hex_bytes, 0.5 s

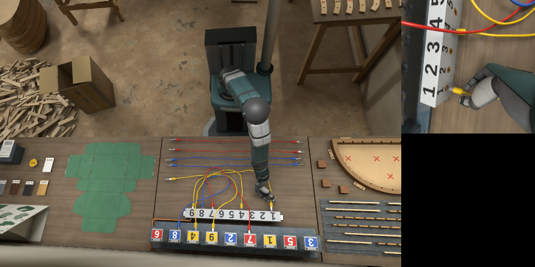R 173 1352 163, 59 38 -71, -51 86 3, 9, tips 15 30 124, 15 64 125, 7 43 69. Base. Camera 1388, -13 92 37, 99 14 0

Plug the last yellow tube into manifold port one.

7F88017F8800800800E85800800800800800800808805836800800800
